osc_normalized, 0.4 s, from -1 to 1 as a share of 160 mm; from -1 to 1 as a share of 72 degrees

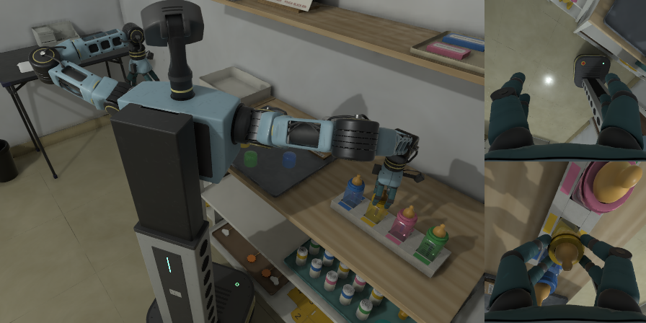R 202 -611 126, 0 1 -100, -100 3 0, 40, tips 19 -27 130, 19 29 131, -19 28 131, -19 -26 131. L 329 341 289, 0 0 -100, 0 -100 0, 112, tips 19 66 131, 19 -66 131, -19 -66 131, -19 66 131. Base. Camera -681 -446 893, 73 27 -62, 34 -94 0

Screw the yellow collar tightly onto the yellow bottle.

[0.002, 0.005, -0.001, 0.000, 0.000, 0.000, 0.20, 0.003, -0.116, 0.027, 0.000, 0.172, 0.048, 0.000, 0.163, 0.043, 0.000, -0.157, 0.046, 0.000, 0.000, 0.000, 0.000, 0.000, 0.000, -1.00, 0.000, 0.000, 0.000, 0.000, 0.000, 0.000, 0.000, 0.000, 0.000, 0.000, 0.000, 0.000, 0.000, 0.000, 0.000]
